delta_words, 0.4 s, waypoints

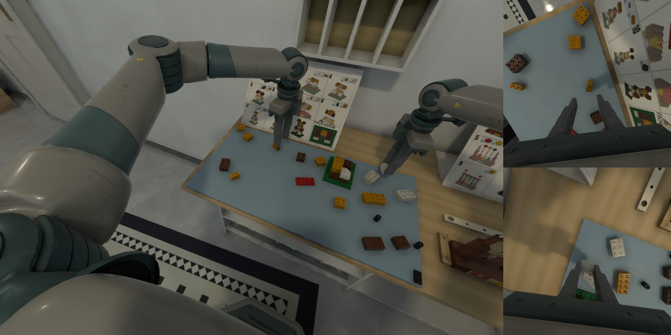R 458 517 455, 0 100 0, -24 0 -97, 30. L 109 495 579, 0 100 -1, 61 1 79, 48. Camera 581, 0 75 66, 100 0 0

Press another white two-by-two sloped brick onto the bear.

R left 92 up 24 away 35 cw 10 close 30 L left 111 down 18 away 73 cw 6
